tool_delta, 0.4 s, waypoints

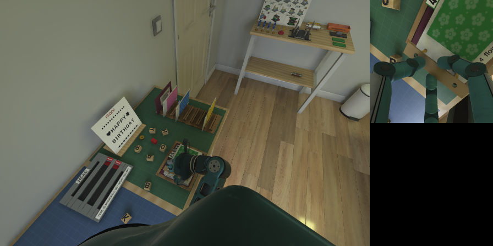R -39 693 283, -37 92 15, 83 40 -40, 22, tips 0 -19 152, 17 10 153, -17 10 153. Base. Head -52 52. Camera 768, 0 78 62, 100 0 0

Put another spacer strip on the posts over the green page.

R500504509500500500484t500500499i486492493m515492492 B500500500
